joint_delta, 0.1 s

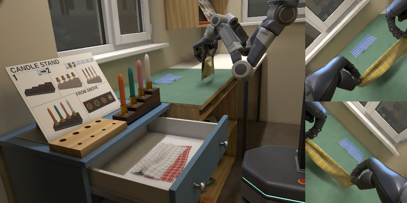R joints 25 51 -60 114 24 -105 46, 467 -77 912, 1 0 -100, 100 9 1, 0, tips 17 40 125, 26 53 126, 9 52 125, -10 43 56, -22 42 51. L joints 22 38 -37 114 20 -105 16, 481 128 913, 0 0 -100, -97 22 0, 0, tips 15 -35 124, 20 -50 125, 6 -47 125, -10 -43 56, -22 -42 51. Torso joints 505. Base. Camera 109 1563 1121, 42 -86 -29, -90 -42 -8

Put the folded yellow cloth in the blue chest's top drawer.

R501490494529496476511500t502532484i494485493m495485491r500500500l500500500 L517490484532504481509500t504468485i500515493m498515490r500500500l500500500 B500500500
